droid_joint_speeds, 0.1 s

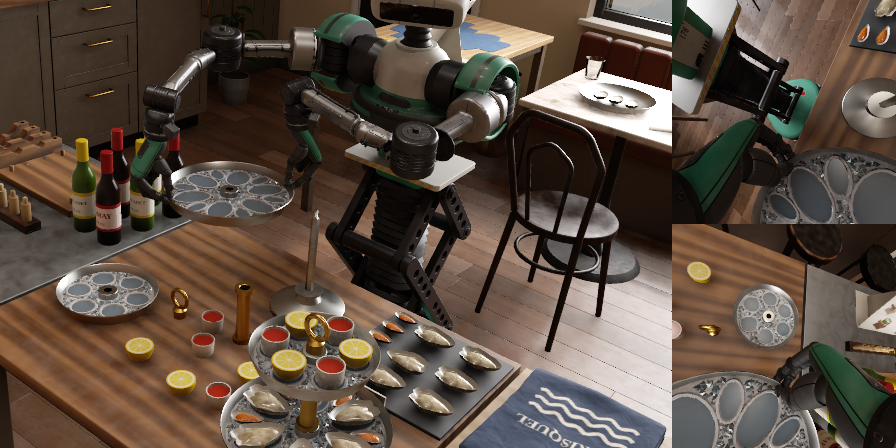R joints 94 43 -96 71 -94 82 -122, 564 -262 202, -43 24 -87, 75 -44 -50, 0, tips 15 41 124, 24 53 126, 7 54 125, -10 42 56, -22 42 51. L joints 83 2 -85 101 88 -99 -111, 311 -116 205, 43 -25 -87, 75 -43 50, 0, tips 15 -41 124, 24 -53 126, 7 -54 124, -10 -42 56, -22 -42 51. Torso joints 323. Base. Camera 1734 1015 1061, -73 -51 -46, -61 79 9

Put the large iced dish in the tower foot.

[0.30, -0.19, 0.10, 0.01, 0.11, 0.37, 0.17, 1.00, 0.000, 0.000, 0.000, 0.000, 0.000, 0.000, 0.000, 0.000, 0.000, 0.000, 0.000, 0.000, 0.000, 0.000, 0.000, 0.65, 0.35, 0.04, 0.34, 0.68, 0.08, 0.05, 0.99, 0.000, 0.000, 0.000, 0.000, 0.000, 0.000, 0.000, 0.000, 0.000, 0.000, 0.000, 0.000, 0.000, 0.000, 0.000, -0.005, 0.000, 0.000, 0.00]
